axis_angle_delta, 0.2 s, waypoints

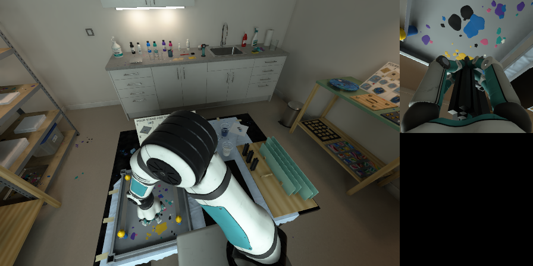R 315 325 121, 0 0 -100, -37 -93 0, 20, tips 0 -19 145, 17 -6 145, 10 14 144, -10 14 145, -16 -5 145. Base. Camera 21 170 914, 70 -16 -70, -23 -97 0

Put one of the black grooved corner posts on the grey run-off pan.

position: -5.8 9.0 -0.7; rotation: 0.01 0.03 1.00 9.8; gripper: 0.6; thumb: 0.0 2.5 -1.8; index: -3.1 0.9 -2.4; middle: -1.0 -2.6 -1.8; ring: 1.4 -2.8 -2.2; little: 2.9 0.7 -2.1
base: 0.0 0.0 0.0
